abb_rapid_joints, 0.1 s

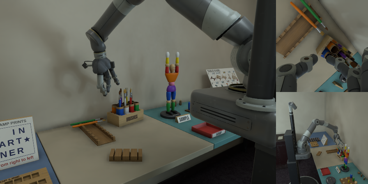R joints -48 45 -27 79 -11 66 47, 658 277 209, 15 -18 -97, 75 -62 23, 20, tips 0 -22 176, 30 108 170, 0 21 178, -30 105 172. Torso joints 746. Base. Camera -312 593 403, 87 -45 -20, -46 -89 0
MoveAbsJ [-47.7,45.3,-27.2,79.3,-11.3,65.8,47.0], vmax, fine, tool0;
g_MoveTo 19.8;
Set_thumb [0.0,-22.5,176.0];
Set_index [30.3,108.3,170.0];
Set_middle [0.0,20.7,177.7];
Set_ring [-30.3,104.9,172.3];
Set_torso [746.4];
Set_base [0.0,0.0,0.0];

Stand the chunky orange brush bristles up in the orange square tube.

MoveAbsJ [-44.8,43.7,-21.8,86.1,-8.5,50.2,38.2], vmax, fine, tool0;
g_MoveTo 19.7;
Set_thumb [0.0,-22.7,175.2];
Set_index [30.3,112.0,167.5];
Set_middle [0.0,21.1,177.8];
Set_ring [-30.3,108.8,169.7];
